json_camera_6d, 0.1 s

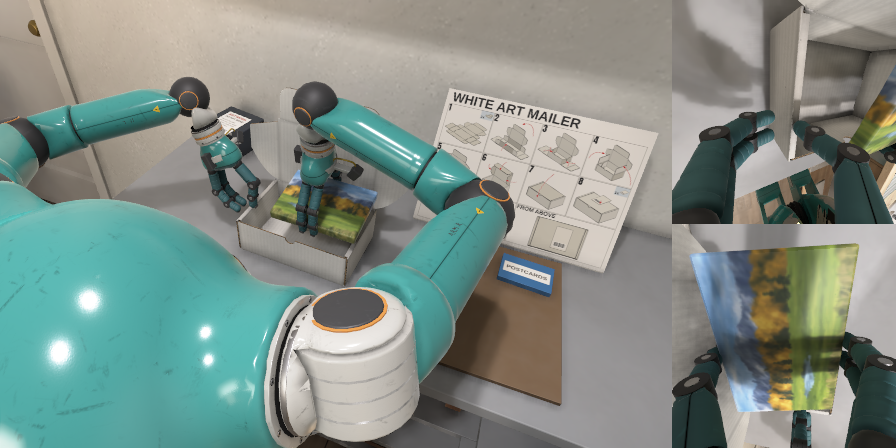R -27 -41 903, 2 62 79, -40 73 -56, 124, tips 0 -75 145, 12 65 147, -12 66 147. L -191 -47 965, 34 80 49, 85 -4 -53, 20, tips 0 19 146, 12 -18 146, -12 -18 146. Base. Camera 1503, 5 -74 -67
{"right": {"position": [-0.027, -0.041, 0.903], "rotation": [0.918, 0.297, -0.262, -0.395, 0.728, -0.561], "gripper": 0.124, "thumb": [0.000, -0.075, 0.145], "index": [0.012, 0.065, 0.147], "middle": [-0.012, 0.066, 0.147]}, "left": {"position": [-0.191, -0.047, 0.965], "rotation": [0.402, -0.593, 0.698, 0.850, -0.042, -0.525], "gripper": 0.020, "thumb": [0.000, 0.019, 0.146], "index": [0.012, -0.018, 0.146], "middle": [-0.012, -0.018, 0.146]}, "base": [0.000, 0.000, 0.000]}

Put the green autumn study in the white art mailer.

{"right": {"position": [-0.056, -0.052, 0.915], "rotation": [0.919, 0.298, -0.259, -0.394, 0.730, -0.558], "gripper": 0.109, "thumb": [0.000, -0.063, 0.149], "index": [0.012, 0.052, 0.149], "middle": [-0.012, 0.056, 0.149]}, "left": {"position": [-0.192, -0.043, 0.968], "rotation": [0.401, -0.589, 0.701, 0.854, -0.037, -0.519], "gripper": 0.018, "thumb": [0.000, 0.018, 0.146], "index": [0.012, -0.018, 0.146], "middle": [-0.012, -0.018, 0.147]}, "base": [0.000, 0.000, 0.000]}
